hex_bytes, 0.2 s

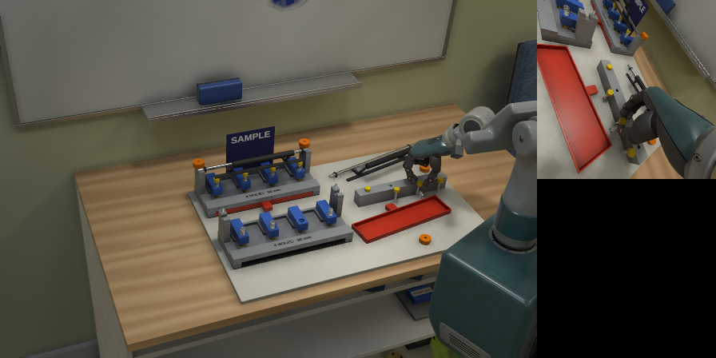R 435 1135 1531, 1 100 0, -90 0 44, 17, tips 15 31 125, 23 63 125, 7 63 125, -10 40 66, -21 39 59. Camera 1197, 3 60 80, 100 -4 0

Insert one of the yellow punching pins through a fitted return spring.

7F97F680E800800800EE68008268008017DE8028007DF806800800800800800800
